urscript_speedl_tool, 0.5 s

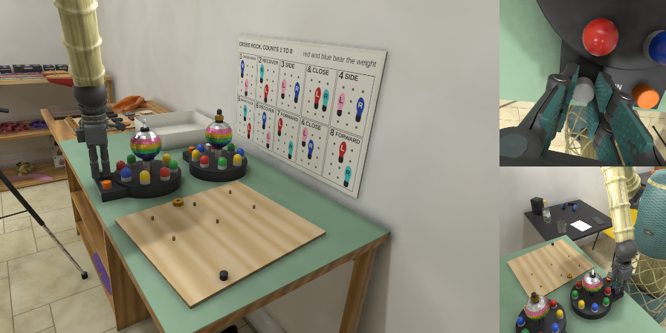R -422 427 922, 0 100 1, 40 1 -91, 21. Camera 1305, 2 39 92, 100 -5 0

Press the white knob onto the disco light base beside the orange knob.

speedl(in_tool([-0.001, 0.000, 0.027, 0.00, 0.00, 0.00]), a=5)
rq_move(253)
